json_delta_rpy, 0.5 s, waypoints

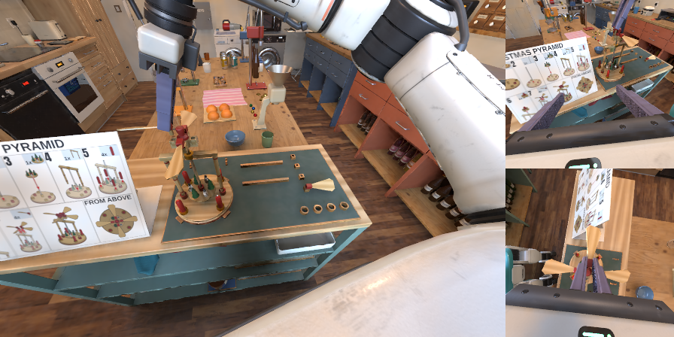R 507 33 305, 8 36 -93, 97 -23 0, 13. L 306 345 261, 65 -51 -56, -54 -83 12, 128. Base. Head -21 47. Camera 145 -28 496, 64 -24 -73, -35 -94 0

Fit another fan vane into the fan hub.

{"right": {"position": {"x": -1.1, "y": 0.9, "z": -10.3}, "grip": 0.00}, "left": {"position": {"x": -0.1, "y": 0.0, "z": 0.0}}}
